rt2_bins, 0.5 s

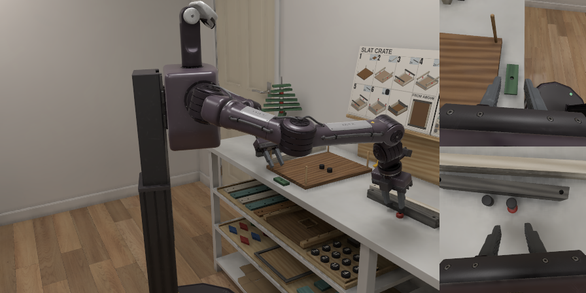R 659 -330 72, 30 17 -94, 49 -87 0, 40. L 393 108 73, 21 -68 -71, -95 -30 0, 39. Base. Camera -64 -1439 668, 13 94 -30, 99 -15 -4

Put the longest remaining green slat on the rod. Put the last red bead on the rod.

0 145 137 108 126 128 136 162 134 111 109 128 128 128 164 128 128 128
